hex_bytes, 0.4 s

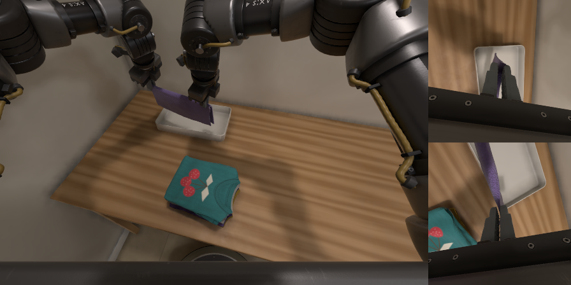R -34 392 480, -4 95 32, 46 -26 85, 4. L -244 393 587, -18 91 38, 48 -26 84, 9. Base. Head 0 52. Camera 644, 0 79 61, 100 0 0

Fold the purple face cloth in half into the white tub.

8077F8803800800800FB780F7F07FF800800800F3C8847FD74D800800
